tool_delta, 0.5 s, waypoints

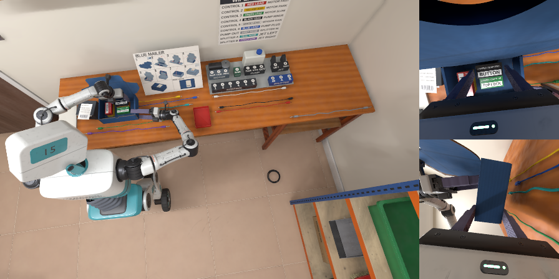R -488 1304 613, -100 2 5, 2 100 -1, 73. L -580 1267 691, -4 97 24, 99 1 13, 90. Base. Camera 2217, 0 95 32, 100 0 0

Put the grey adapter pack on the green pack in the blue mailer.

R500499500501500499490 L500436456500500500500 B500500500
